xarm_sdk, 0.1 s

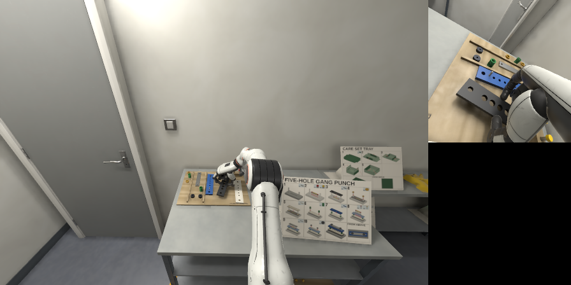R 730 -139 33, 0 0 -100, 56 83 0, 24, tips 23 35 155, 24 97 156, 9 63 89, -14 60 80, -31 59 73. Base. Camera 31 130 756, 85 -24 -46, -27 -96 0
arm.set_servo_cartesian([730.1, -139.3, 33.2, 180.0, 0.1, 146.0])
arm.set_gripper_position(151)
arm.move_thumb(23.2, 34.7, 155.4)
arm.move_index(23.8, 96.7, 156.4)
arm.move_middle(8.9, 63.5, 89.3)
arm.move_ring(-14.4, 60.4, 79.7)
arm.move_little(-30.9, 59.2, 72.5)
base.move(0.0, 0.0, 0.0)

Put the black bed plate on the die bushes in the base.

arm.set_servo_cartesian([730.0, -139.3, 49.3, 180.0, 0.0, 146.0])
arm.set_gripper_position(56)
arm.move_thumb(25.2, 55.5, 147.9)
arm.move_index(26.8, 77.3, 148.5)
arm.move_middle(8.9, 63.6, 89.3)
arm.move_ring(-14.8, 60.9, 79.3)
arm.move_little(-30.3, 59.1, 72.6)
base.move(0.1, -0.1, 0.0)
